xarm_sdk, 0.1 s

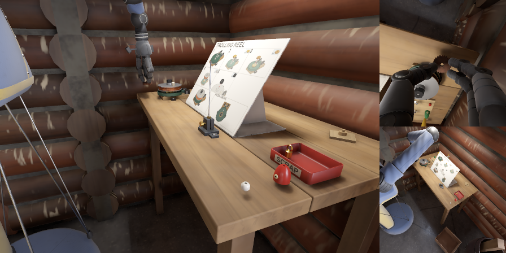R 609 260 938, 6 5 -100, -17 98 4, 22, tips 0 -23 176, 15 22 178, -15 21 178. Base. Camera 404 -792 1083, 36 86 -36, 92 -38 0
arm.set_servo_cartesian([609.4, 260.3, 938.2, 177.8, 4.1, -170.1])
arm.set_gripper_position(124)
arm.move_thumb(0.0, -23.2, 176.1)
arm.move_index(15.2, 22.3, 177.9)
arm.move_middle(-15.2, 20.8, 177.8)
base.move(0.0, 0.0, 0.0)

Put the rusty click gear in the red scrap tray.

arm.set_servo_cartesian([606.0, 227.5, 970.4, 176.8, 7.9, -161.7])
arm.set_gripper_position(41)
arm.move_thumb(0.0, -13.0, 172.7)
arm.move_index(15.2, 14.4, 175.5)
arm.move_middle(-15.2, 13.0, 174.9)
base.move(0.0, 0.1, 0.0)
